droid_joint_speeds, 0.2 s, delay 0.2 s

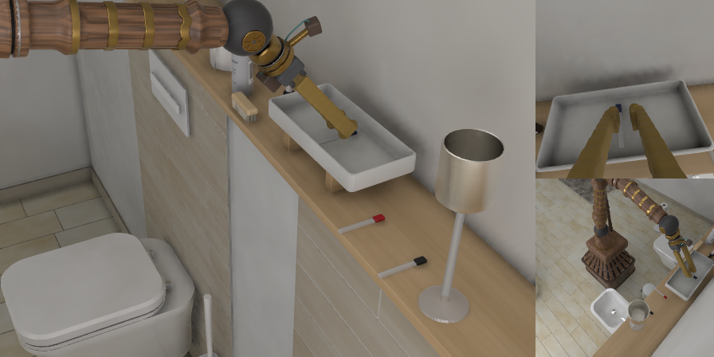R joints 5 11 90 7 40 -11, 948 -49 106, 64 3 -77, 4 -100 0, 20. Camera 218 -1172 934, 37 72 -59, 89 -45 1

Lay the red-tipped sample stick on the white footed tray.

[0.34, -0.12, 0.11, 0.40, -0.03, -0.52, 0.86]
